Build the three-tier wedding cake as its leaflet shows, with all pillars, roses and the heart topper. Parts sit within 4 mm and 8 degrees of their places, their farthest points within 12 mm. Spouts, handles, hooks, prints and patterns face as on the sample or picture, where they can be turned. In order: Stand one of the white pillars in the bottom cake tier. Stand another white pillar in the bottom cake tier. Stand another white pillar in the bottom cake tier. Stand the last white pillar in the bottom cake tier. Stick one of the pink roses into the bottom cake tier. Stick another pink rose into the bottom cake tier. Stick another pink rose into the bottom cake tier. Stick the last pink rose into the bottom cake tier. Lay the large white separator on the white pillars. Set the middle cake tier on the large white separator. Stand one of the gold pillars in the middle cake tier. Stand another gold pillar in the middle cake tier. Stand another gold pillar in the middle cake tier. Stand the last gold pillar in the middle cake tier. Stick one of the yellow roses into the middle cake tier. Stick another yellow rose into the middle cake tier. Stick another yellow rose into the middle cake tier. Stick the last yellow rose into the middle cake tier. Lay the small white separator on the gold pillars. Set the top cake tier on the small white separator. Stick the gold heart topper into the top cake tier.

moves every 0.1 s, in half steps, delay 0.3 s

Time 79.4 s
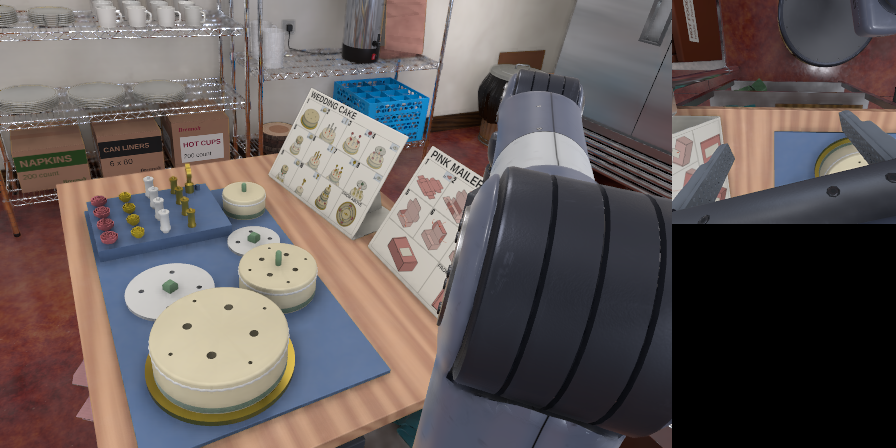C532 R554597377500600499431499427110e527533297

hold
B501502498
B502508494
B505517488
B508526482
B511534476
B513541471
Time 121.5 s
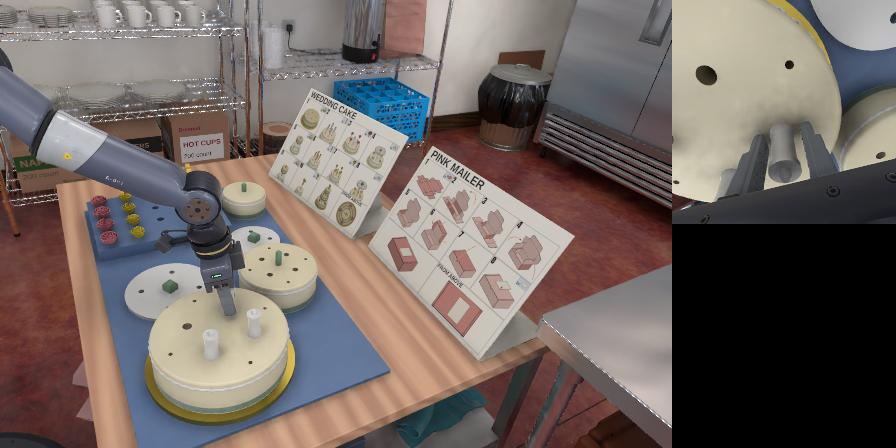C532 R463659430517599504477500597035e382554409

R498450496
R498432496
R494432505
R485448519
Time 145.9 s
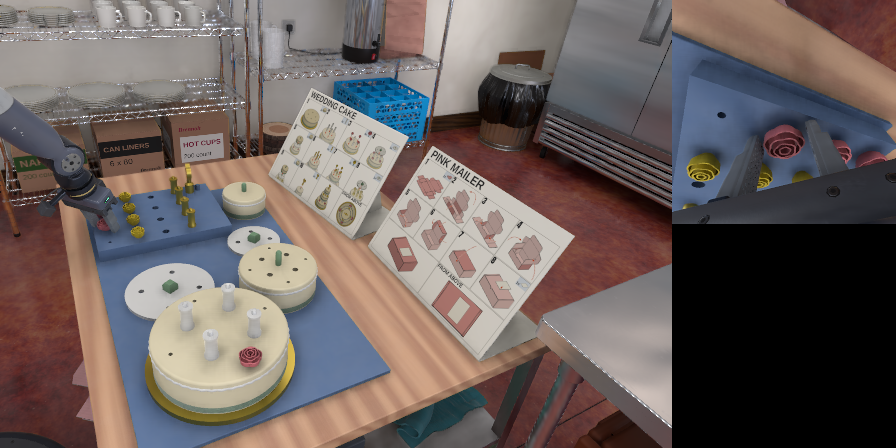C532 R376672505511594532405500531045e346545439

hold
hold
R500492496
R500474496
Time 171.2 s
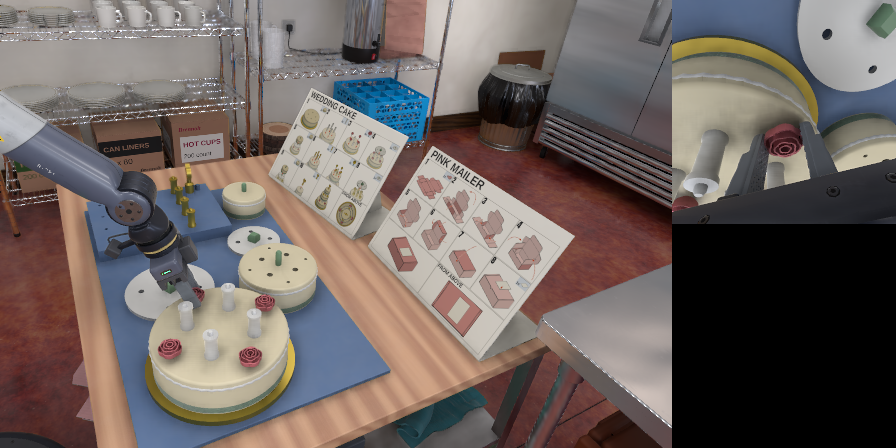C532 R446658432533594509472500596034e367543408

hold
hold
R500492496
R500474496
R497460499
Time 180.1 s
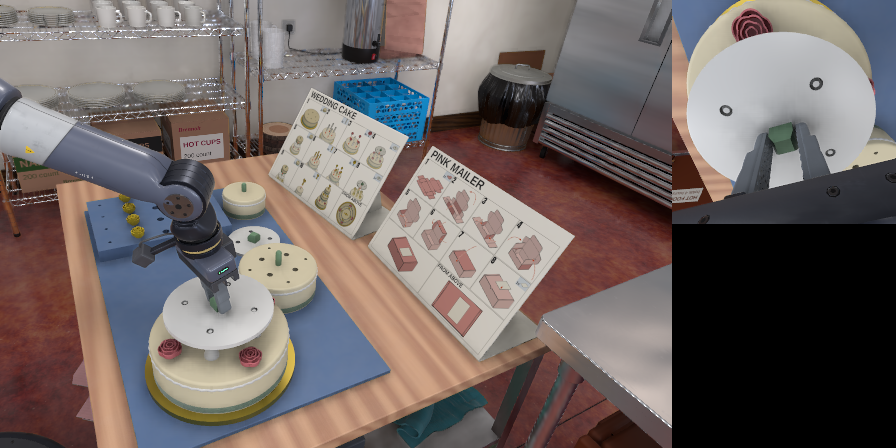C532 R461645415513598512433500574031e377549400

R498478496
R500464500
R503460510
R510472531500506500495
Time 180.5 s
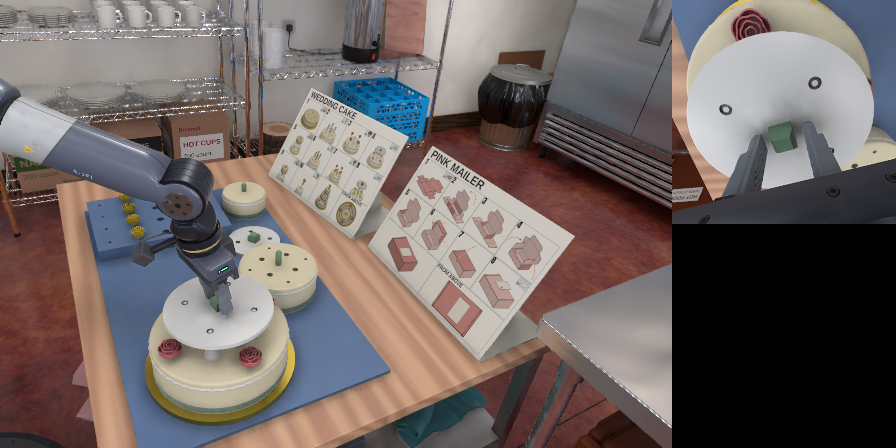C532 R461644415513598512433500574038e376549400

R522490554502514499500
R527506574502520499500
R530516585503526496500
R534520590504532494500
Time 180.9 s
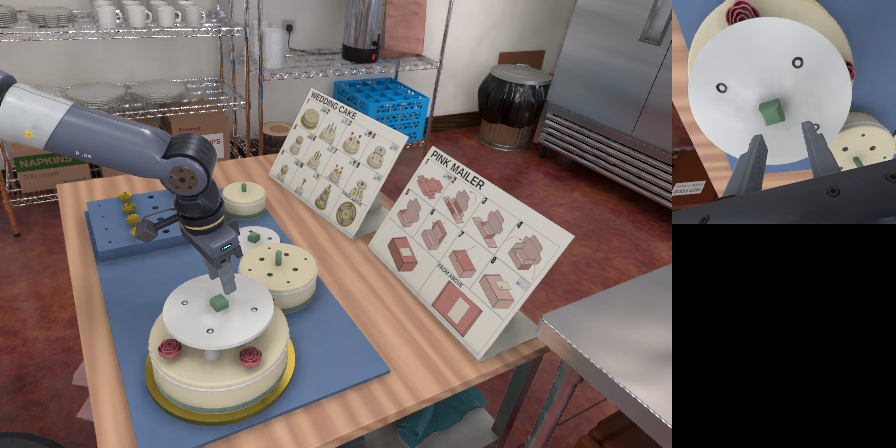C532 R463637420514598511435501576034e374547401

R534522588505532496500
R531522587503530496500
R532522589502532495500
R531522587504532494500
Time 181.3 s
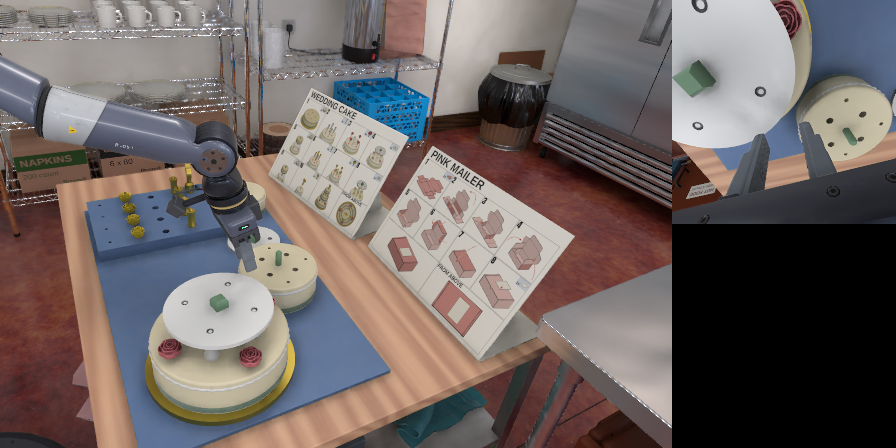C532 R471640439519598509453501588033e380552409

R529524579505528496500
R524526564503522496500
R517530549501514497500
R509528533502506499500
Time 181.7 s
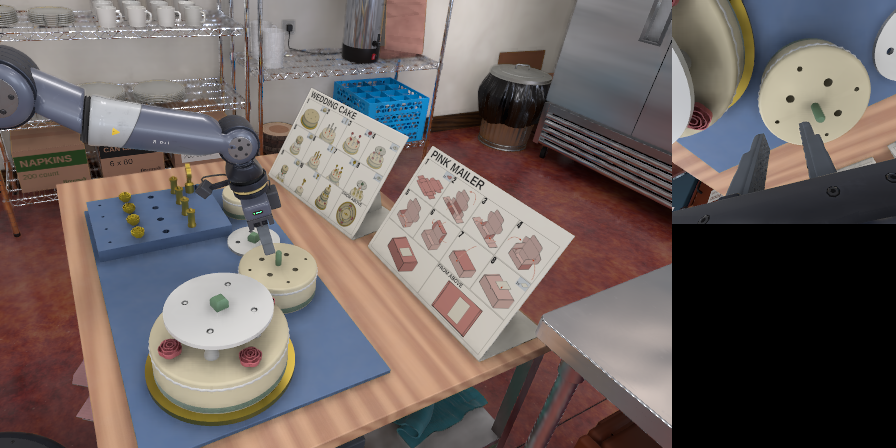C532 R478644459524597505474501597033e386561420

R504524513
R501516502
hold
hold
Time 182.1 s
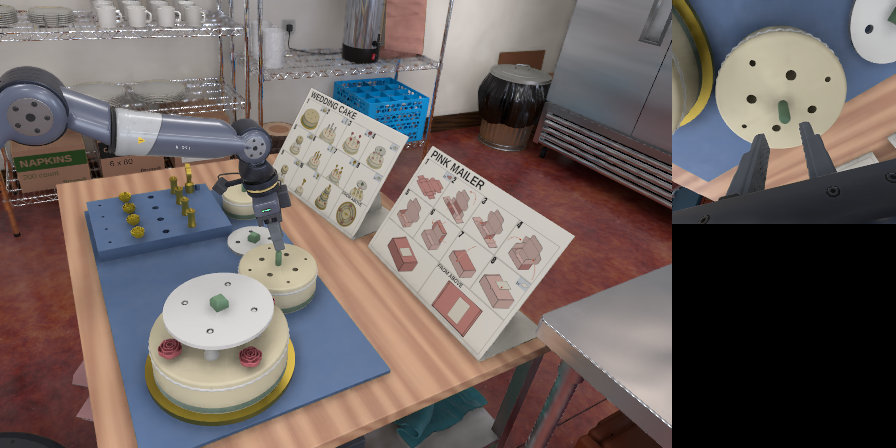C532 R482650469525597504483501599033e391570428

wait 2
R498516496
R498532496
R498544496
R498546496
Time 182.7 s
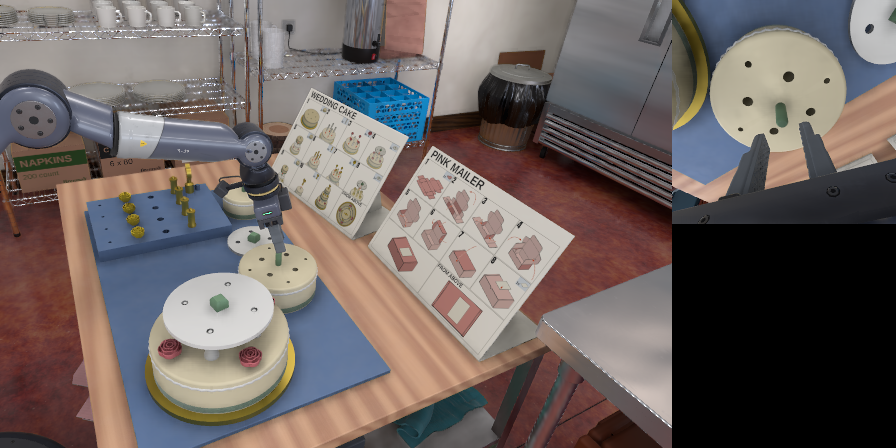C532 R482652470525597504483500599033e392571428

R497538495
R497524495
hold
R496504497
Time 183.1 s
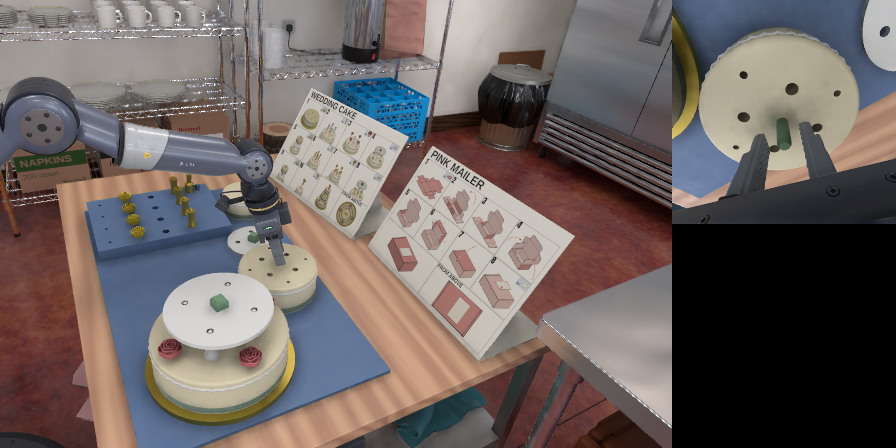C532 R482661470525597504483500599033e393574429

R496500497500500500467
hold
hold
hold
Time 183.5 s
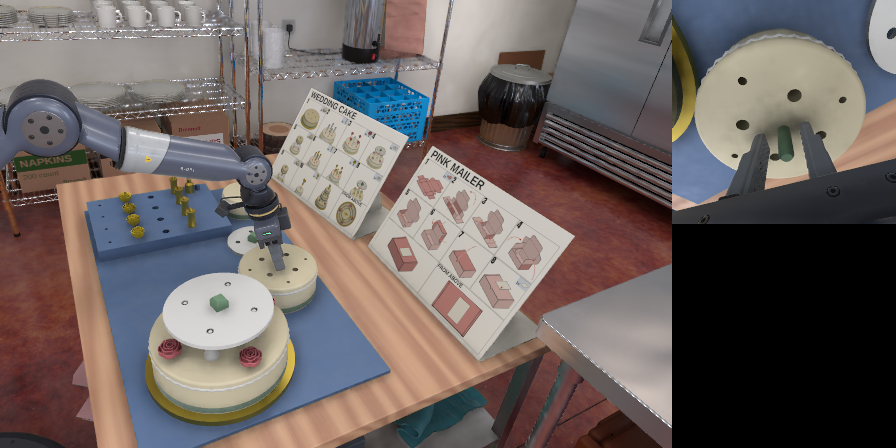C532 R482663470525597504483500599032e394574429

hold
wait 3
R498482496
R497460495
R497426495
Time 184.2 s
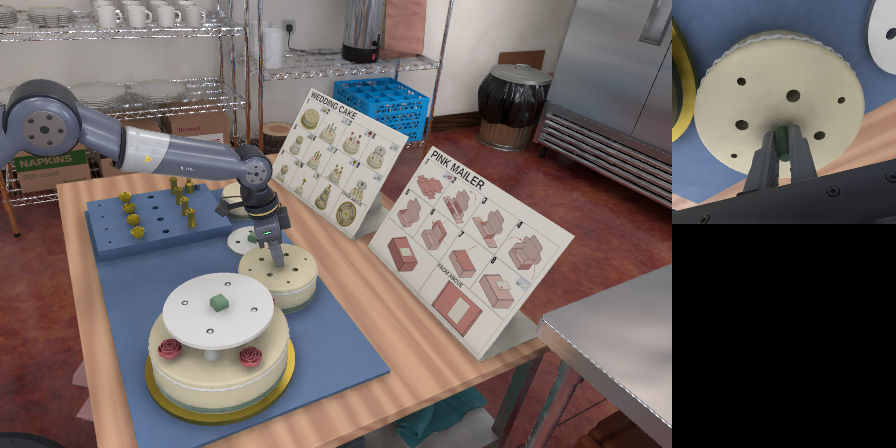C532 R482663470525597504483500599013e394574429

R496402491
R493390486501498497500
R492392479501494497500
R487394468502490499500
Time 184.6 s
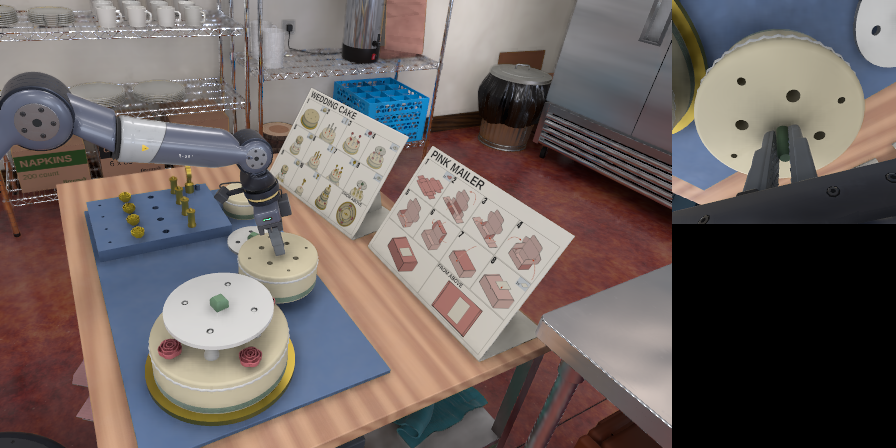C532 R482652469525597504483500599013e392572428

R484398457500488500500
R478408440500486500500
R473424426500484500500
R467448409500484500500
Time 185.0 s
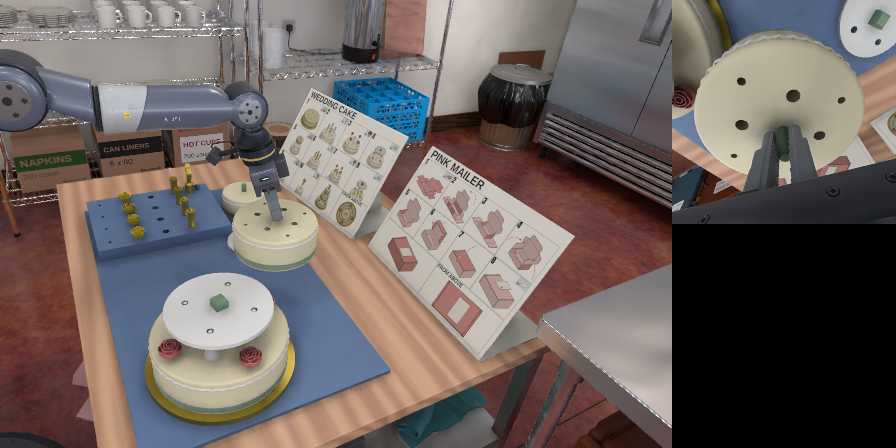C532 R480629465525597506478500598013e387563424

R464472402500486500500
R462490394499486498500
R462502394500486500500
R464508397500488500500
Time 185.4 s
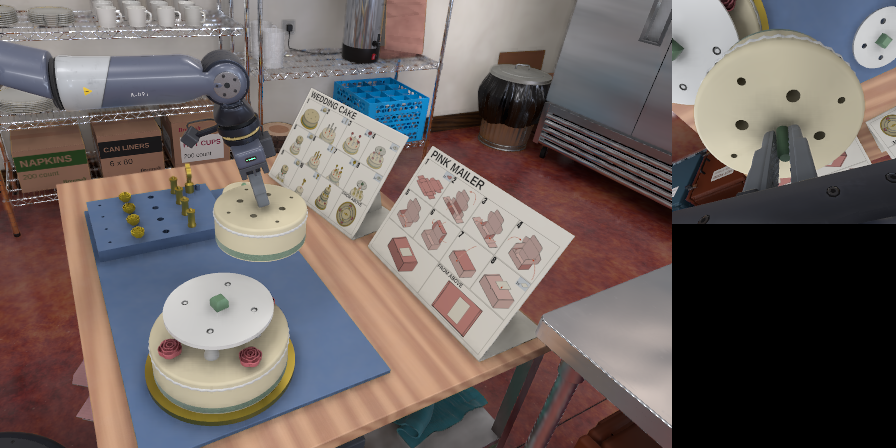C532 R474614448524597509467500594013e379553415

R467512403500488500500
R470516419500492500500
R477522438498496501500
R486522462
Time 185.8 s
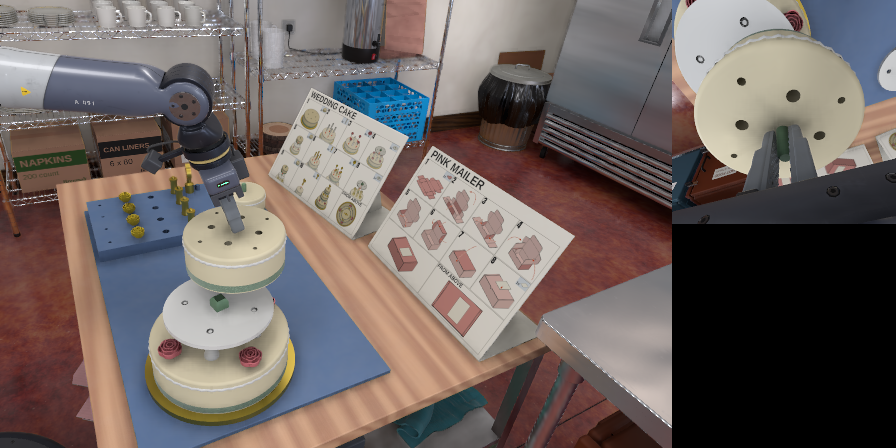C532 R466615427524596511457500590013e369544404

R492520479
R497512490
hold
hold
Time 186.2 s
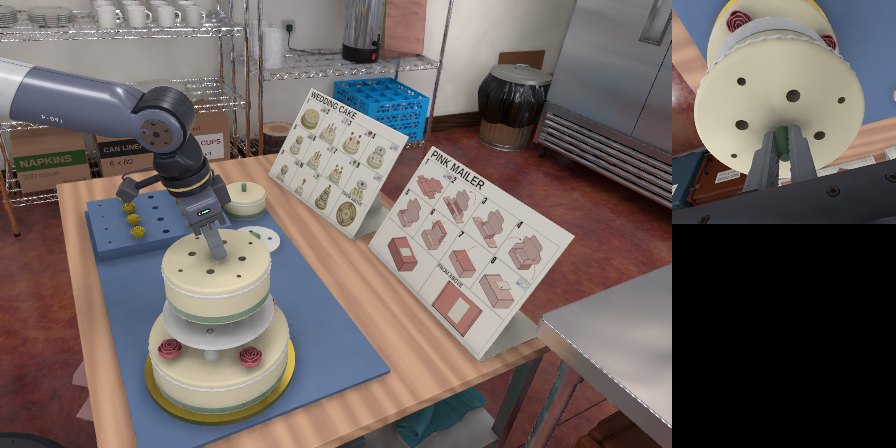C532 R462620416523597511454500589013e365542399

hold
R498506496
R498512496
R498518496
R498520496
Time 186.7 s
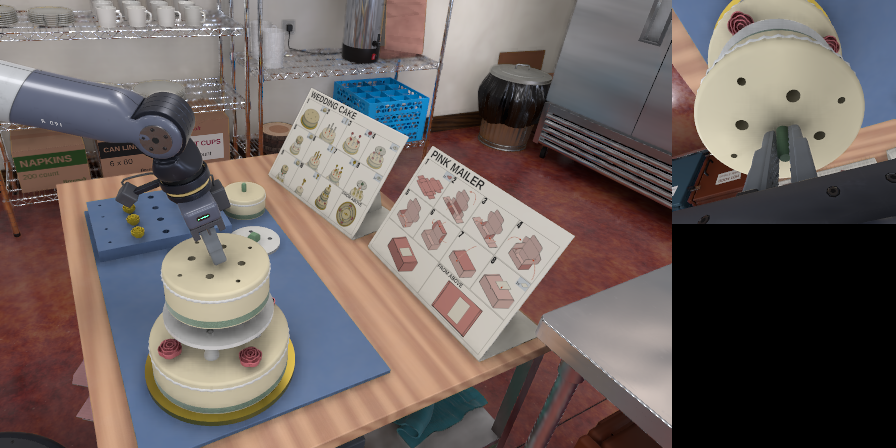C532 R462621415523597511454501589013e365542399

R498524496
R498524496
R498520496
R498512496
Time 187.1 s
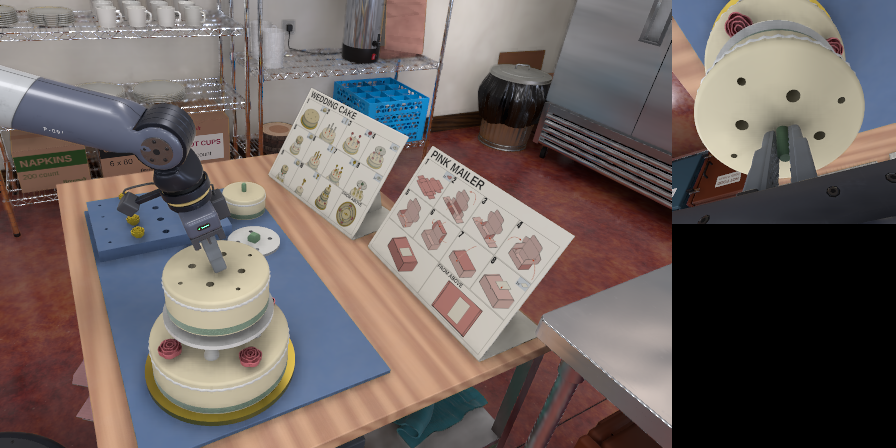C532 R462625415523597511454500589013e366542399

R500504496
R498502496
R498500496
hold
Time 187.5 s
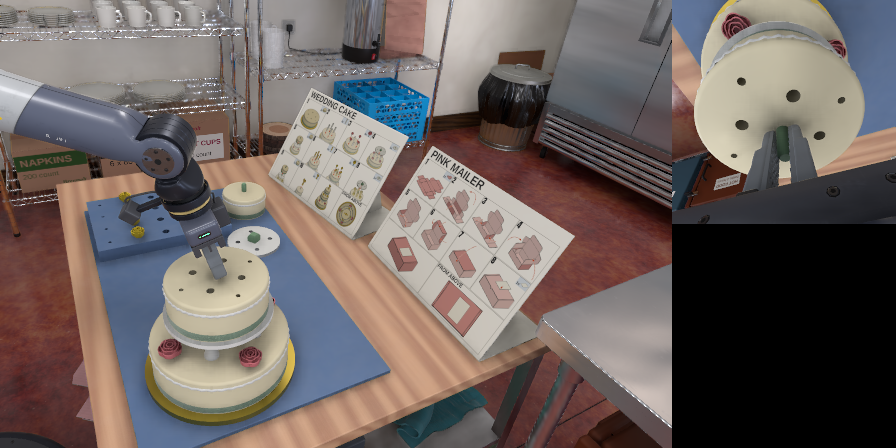C532 R462628415523597512454500589013e367543399

hold
R500500496
R502504495500500500520
hold
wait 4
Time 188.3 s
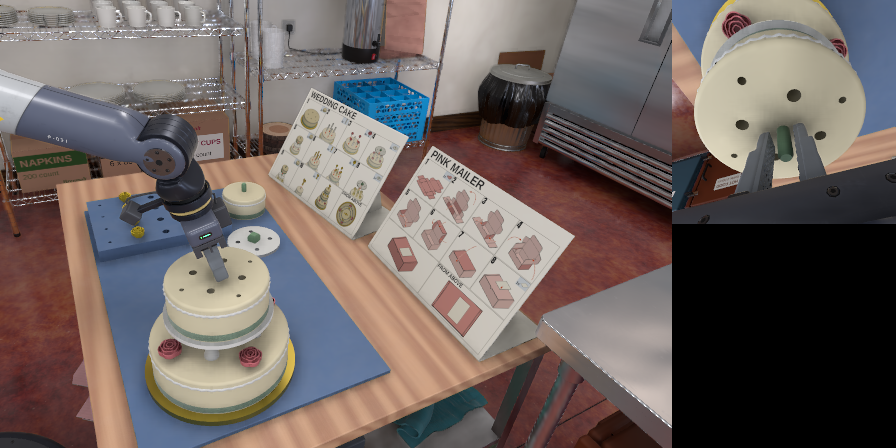C532 R462628415523597511454500589027e367543399

R498498496
R498482496
R498464496
R497450499
R495442504
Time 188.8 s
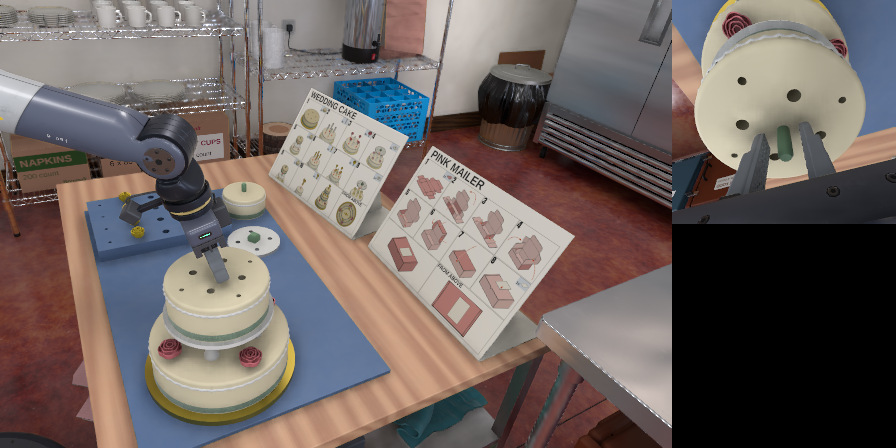C532 R462628415523597511454500589033e367543399

R488458526502498499500
R480480550
R470504572500494500500
R464524586499492503500
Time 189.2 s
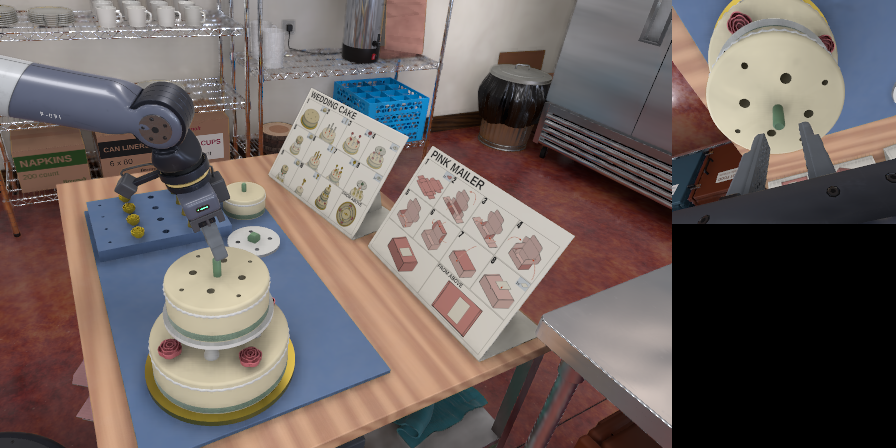C532 R461617417523597511454500589033e364542399

R463534589499490503500
R464540591499488503500
R462542592499486503500
R462542592499486503500
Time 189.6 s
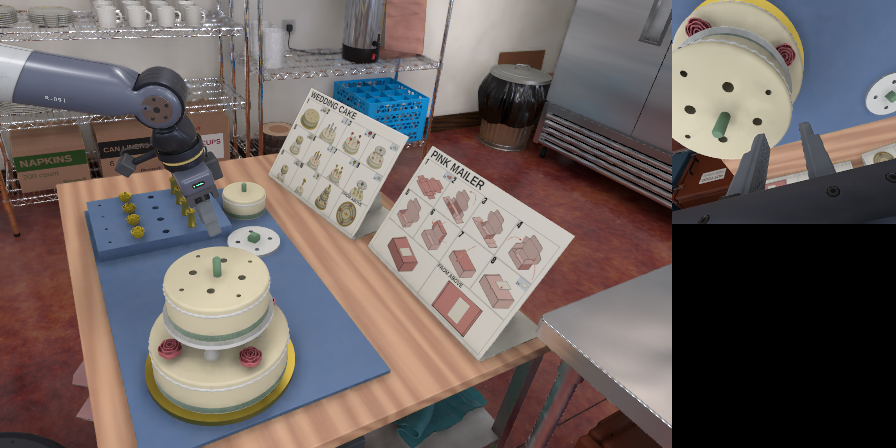C532 R455618434522597512450501587033e361540404

R461542590499488503500
R463542589499488503500
R463542589499488503500
R462544592499488503500
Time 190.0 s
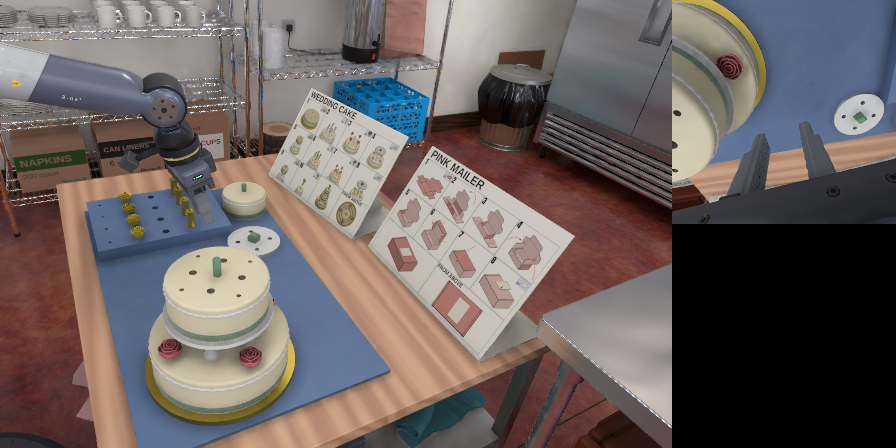C532 R447627455519597512442501581033e360541411

R463542589501488502500
R463542589501486502500
R463540589499486503500
R464542591499488503500
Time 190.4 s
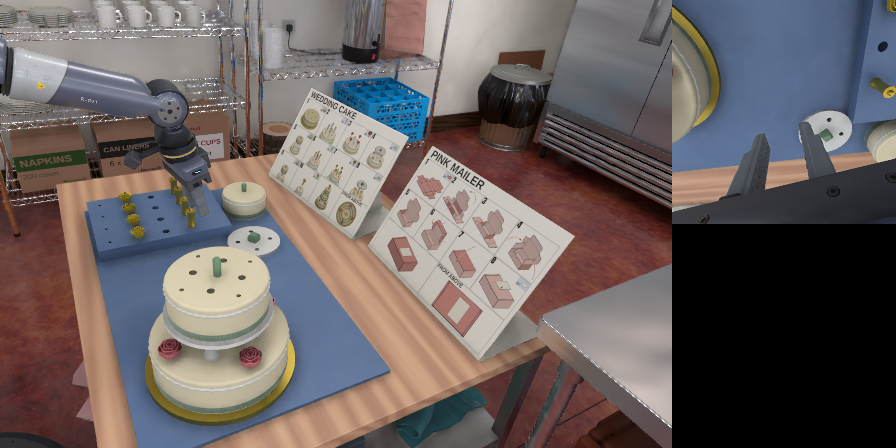C532 R439636475516598512435501576033e362544420

R462542592499488503500
R464542586501488502500
R467546578501492502500
R470550568501496502500
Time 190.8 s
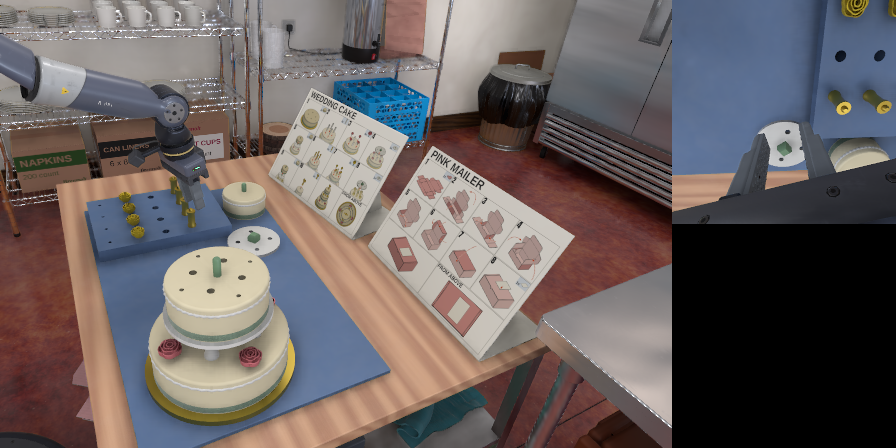C532 R432646496513598512428501569033e365549431

R481558543
R491564518502498499500
R497562504
R499556498
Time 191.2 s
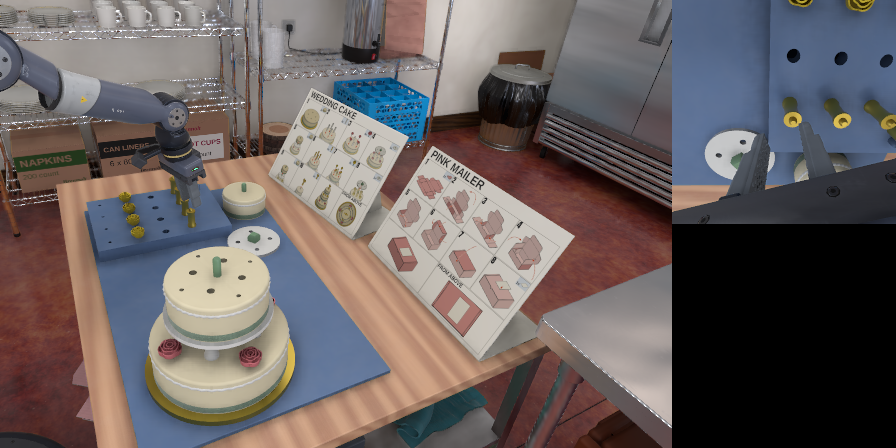C532 R425656513511599513424500565033e366557443

R497544495
R499528494
R500514496500500500500
hold
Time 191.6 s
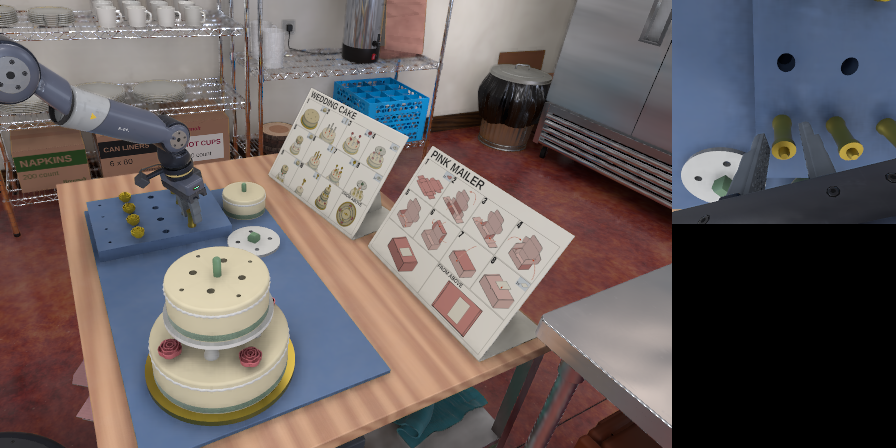C532 R425669514511598513424500565033e369563448

hold
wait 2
R498500496500500500467
hold
hold
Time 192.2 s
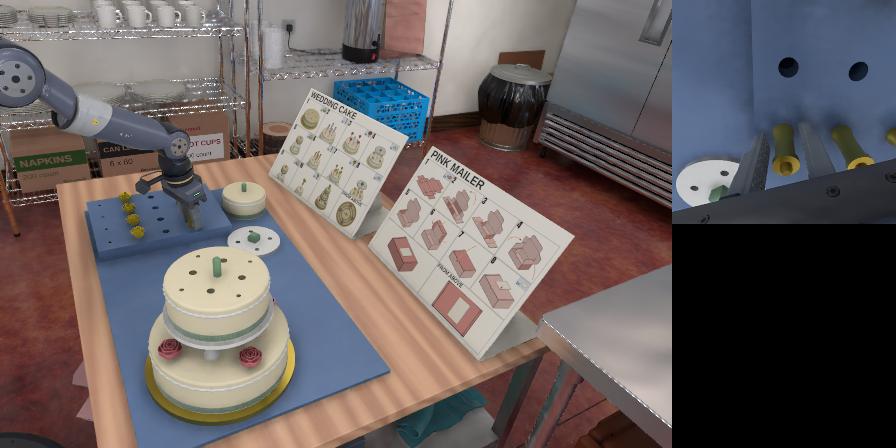C532 R425672514511599513424500565033e370564449

hold
R498496496
R498482496
R500464496
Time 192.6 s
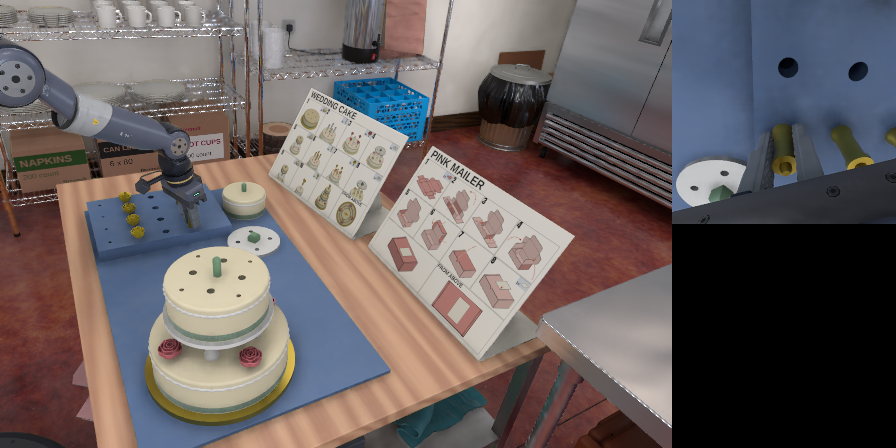C532 R425672514511599513424500565020e370565449

R501444493
R504430485
R516424464500504500500
R525430441500508500500
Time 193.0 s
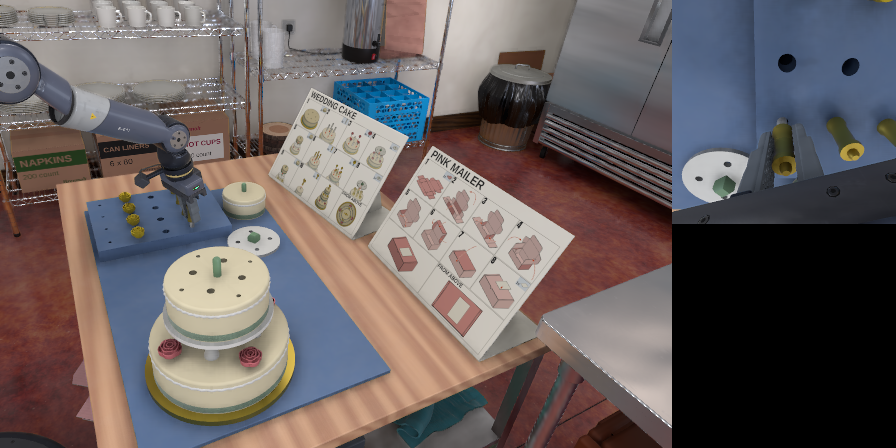C532 R425666514511599513424500565020e369563448

R534438424500512500500
R538444417500518500500
R542450411500522500500
R543454409500522500500
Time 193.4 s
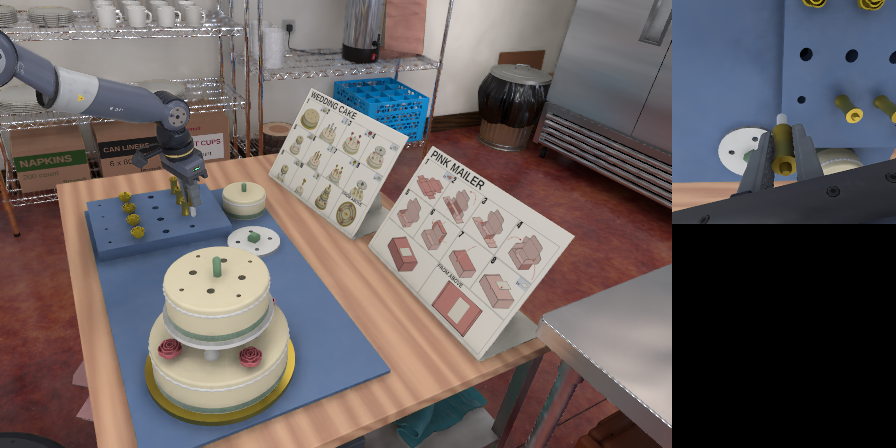C532 R429651505512598512427500568020e366555440

R542458407500522500500
R542458407500522500500
R541458409500522500500
R543456409500524500500
